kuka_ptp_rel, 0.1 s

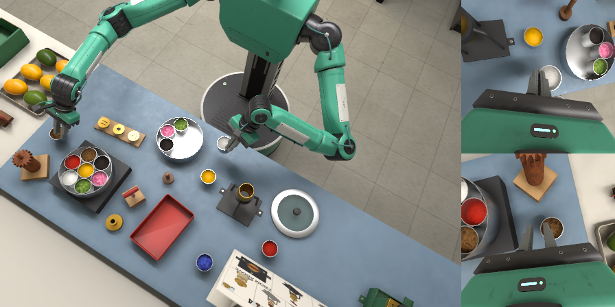R joints 68 40 -54 66 -129 73 21, 834 -419 78, 52 -8 -85, -7 -100 5, 22. L joints 57 40 -48 123 -123 97 46, 563 147 123, 44 -21 -88, -33 -94 6, 3. Torso joints 557. Base. Camera 1011 307 1194, -37 -12 -92, -50 86 9

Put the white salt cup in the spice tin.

L: PTP_REL {A1 0.93, A2 -2.98, A3 -1.63, A4 -1.31, A5 -0.70, A6 0.18, A7 -0.39}
L: GRIP(0.0)
